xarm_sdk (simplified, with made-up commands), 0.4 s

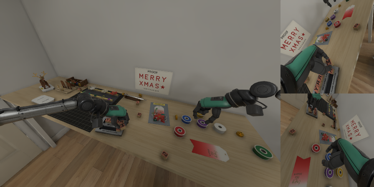R 423 -327 138, 1 0 -100, 70 71 1, 18, tips 15 24 124, 16 70 126, 6 44 74, -10 40 66, -22 39 60. L 471 52 73, 4 -6 -100, -41 91 -7, 11, tips 14 -29 124, 15 -65 125, 6 -45 63, -10 -43 56, -22 -42 51. Base. Head -5 26. Camera 145 -8 474, 84 -8 -54, -9 -100 1
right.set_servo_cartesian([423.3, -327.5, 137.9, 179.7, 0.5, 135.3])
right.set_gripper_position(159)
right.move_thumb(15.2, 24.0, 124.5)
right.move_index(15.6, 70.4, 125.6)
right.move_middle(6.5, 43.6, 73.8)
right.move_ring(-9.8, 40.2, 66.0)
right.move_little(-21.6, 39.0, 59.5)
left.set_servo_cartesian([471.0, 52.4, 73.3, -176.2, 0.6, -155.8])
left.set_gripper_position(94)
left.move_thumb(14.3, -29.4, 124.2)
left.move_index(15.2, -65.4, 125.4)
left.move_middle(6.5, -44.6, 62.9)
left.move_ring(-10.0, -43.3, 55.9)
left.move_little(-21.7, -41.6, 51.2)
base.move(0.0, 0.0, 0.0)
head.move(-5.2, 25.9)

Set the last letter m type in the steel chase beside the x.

right.set_servo_cartesian([423.2, -327.7, 137.7, 179.7, 0.5, 135.3])
right.set_gripper_position(162)
right.move_thumb(15.0, 23.8, 124.5)
right.move_index(15.5, 69.3, 125.6)
right.move_middle(6.2, 43.8, 73.8)
right.move_ring(-9.9, 40.2, 65.7)
right.move_little(-21.4, 38.9, 59.6)
left.set_servo_cartesian([484.9, 82.7, 72.0, -174.4, 0.7, -118.9])
left.set_gripper_position(0)
left.move_thumb(15.1, -41.3, 121.2)
left.move_index(16.9, -53.3, 122.2)
left.move_middle(6.5, -44.7, 62.8)
left.move_ring(-10.1, -43.6, 55.6)
left.move_little(-21.1, -40.8, 52.0)
base.move(-0.2, 0.2, 0.0)
